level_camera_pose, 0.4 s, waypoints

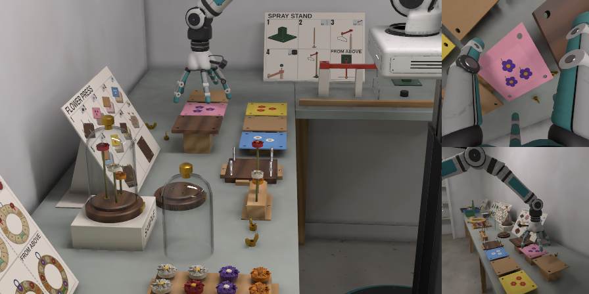R -73 602 2082, 0 100 0, -100 0 10, 158, tips 0 -90 147, 113 -37 129, 53 73 147, -53 73 147, -113 -37 129. Base. Camera 730, -1 35 94, 100 1 0
R482651770500600500400500510158t500500500i500500500m500500500r500500500l500500500 B500500500

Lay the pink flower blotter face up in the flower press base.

R482662770500600500400500509158
